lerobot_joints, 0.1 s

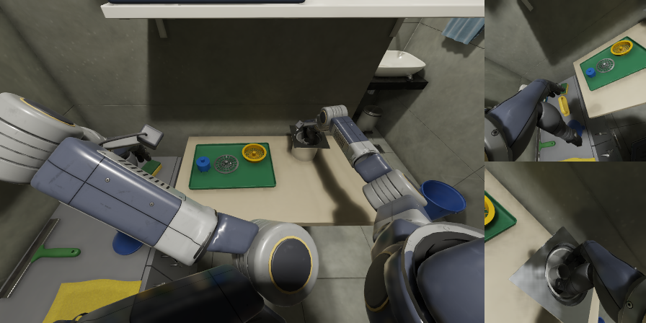R joints 43 65 -61 43 47 -52 -2, 676 -445 81, -2 -10 -99, 100 -9 -1, 17, tips 15 24 125, 15 68 126, 6 45 63, -10 42 56, -22 42 51. L joints -69 85 54 125 -76 -99 -48, 405 142 327, 0 0 -100, -100 0 0, 96, tips 15 12 123, 21 -106 124, 4 -106 125, -13 -107 122, -28 -104 102. Torso joints 665. Base. Camera 111 -19 659, 65 -14 -75, -22 -98 0
{"right_j1.pos": 43.3, "right_j2.pos": 64.6, "right_j3.pos": -60.5, "right_j4.pos": 43.0, "right_j5.pos": 47.1, "right_j6.pos": -52.4, "right_j7.pos": -2.2, "right_grip.pos": 18, "right_thumb_x.pos": 15.2, "right_thumb_y.pos": 24.0, "right_thumb_z.pos": 124.6, "right_index_x.pos": 15.0, "right_index_y.pos": 67.7, "right_index_z.pos": 125.7, "right_middle_x.pos": 6.4, "right_middle_y.pos": 44.7, "right_middle_z.pos": 62.6, "right_ring_x.pos": -10.3, "right_ring_y.pos": 42.0, "right_ring_z.pos": 55.8, "right_little_x.pos": -22.1, "right_little_y.pos": 42.0, "right_little_z.pos": 50.5, "left_j1.pos": -68.6, "left_j2.pos": 85.0, "left_j3.pos": 54.3, "left_j4.pos": 124.6, "left_j5.pos": -76.0, "left_j6.pos": -99.3, "left_j7.pos": -48.0, "left_grip.pos": 100, "left_thumb_x.pos": 15.1, "left_thumb_y.pos": 12.0, "left_thumb_z.pos": 123.1, "left_index_x.pos": 21.1, "left_index_y.pos": -105.7, "left_index_z.pos": 124.2, "left_middle_x.pos": 4.0, "left_middle_y.pos": -106.2, "left_middle_z.pos": 125.3, "left_ring_x.pos": -12.5, "left_ring_y.pos": -106.9, "left_ring_z.pos": 121.5, "left_little_x.pos": -28.1, "left_little_y.pos": -104.4, "left_little_z.pos": 102.2, "t1.pos": 664.5, "forward.pos": 0.0, "left.pos": 0.0, "turn_left.pos": 0.0}

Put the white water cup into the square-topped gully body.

{"right_j1.pos": 42.4, "right_j2.pos": 63.1, "right_j3.pos": -60.3, "right_j4.pos": 40.5, "right_j5.pos": 46.7, "right_j6.pos": -49.6, "right_j7.pos": -3.3, "right_grip.pos": 2, "right_thumb_x.pos": 17.0, "right_thumb_y.pos": 41.2, "right_thumb_z.pos": 120.5, "right_index_x.pos": 17.0, "right_index_y.pos": 51.9, "right_index_z.pos": 121.0, "right_middle_x.pos": 6.4, "right_middle_y.pos": 44.7, "right_middle_z.pos": 62.6, "right_ring_x.pos": -10.5, "right_ring_y.pos": 42.2, "right_ring_z.pos": 55.7, "right_little_x.pos": -21.4, "right_little_y.pos": 41.1, "right_little_z.pos": 51.2, "left_j1.pos": -68.6, "left_j2.pos": 85.0, "left_j3.pos": 54.3, "left_j4.pos": 124.6, "left_j5.pos": -76.0, "left_j6.pos": -99.3, "left_j7.pos": -48.0, "left_grip.pos": 100, "left_thumb_x.pos": 15.1, "left_thumb_y.pos": 12.0, "left_thumb_z.pos": 123.1, "left_index_x.pos": 21.1, "left_index_y.pos": -105.7, "left_index_z.pos": 124.2, "left_middle_x.pos": 4.0, "left_middle_y.pos": -106.2, "left_middle_z.pos": 125.3, "left_ring_x.pos": -12.5, "left_ring_y.pos": -106.9, "left_ring_z.pos": 121.5, "left_little_x.pos": -28.1, "left_little_y.pos": -104.4, "left_little_z.pos": 102.2, "t1.pos": 664.6, "forward.pos": 0.0, "left.pos": 0.0, "turn_left.pos": 0.0}
